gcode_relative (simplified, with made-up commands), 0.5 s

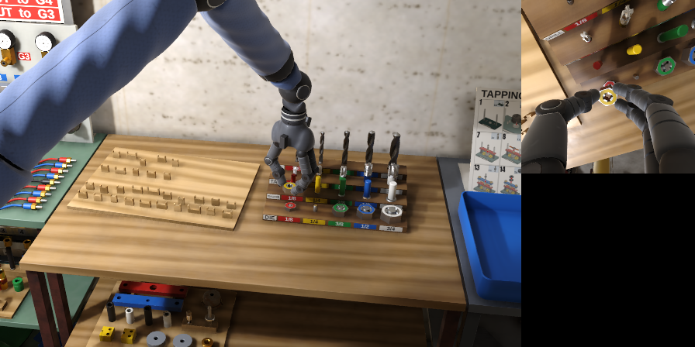R 144 -1071 98, 1 0 -100, -96 -27 -1, 22, tips 0 -25 176, 15 16 177, -15 22 178. Base. Camera -827 -118 967, 64 -56 -53, -66 -76 1

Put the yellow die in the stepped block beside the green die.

G91 G1 X-48.2 Y-37.2 Z-27.0 A0.1 B0.0 C22.1 S7.3
